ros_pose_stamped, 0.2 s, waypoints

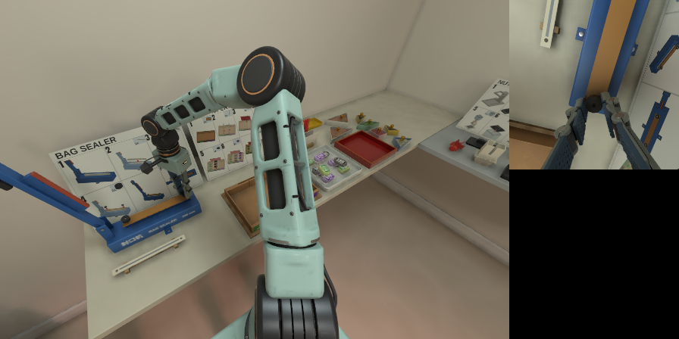R 550 38 109, 1 0 -100, 86 52 0, 25. Base. Camera -10 91 673, 62 -40 -68, -54 -84 0
pose: {position: {x: 0.5496, y: 0.0378, z: 0.1093}, orientation: {x: 0.492, y: 0.870, z: 0.000, w: 0.004}}
gripper: {position: 0.0245}
base: {forward: 0.0000, left: 0.0000, turn_left: 0.000}

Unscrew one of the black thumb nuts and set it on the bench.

pose: {position: {x: 0.5499, y: 0.0377, z: 0.1091}, orientation: {x: 0.271, y: 0.963, z: 0.001, w: 0.004}}
gripper: {position: 0.0001}
base: {forward: -0.0001, left: -0.0002, turn_left: 0.000}
